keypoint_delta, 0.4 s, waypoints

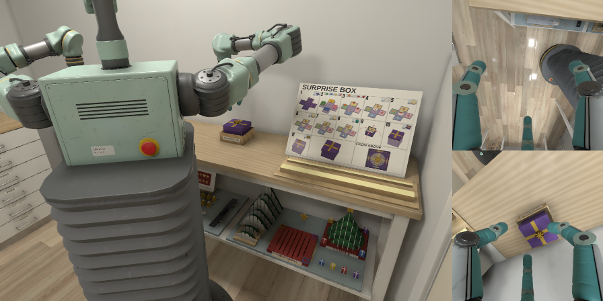R 0 337 1129, 7 100 -3, -1 3 100, 75, tips 0 -46 146, 39 23 147, -40 23 146. L -565 286 1044, 0 100 0, 100 0 9, 142, tips 0 82 147, 71 -41 147, -71 -41 147. Base. Camera 1342, -2 44 90, 100 4 0

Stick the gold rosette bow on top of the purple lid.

R472489436486504510486499501t500500500i500500500m500500500 L500500500 B500500500
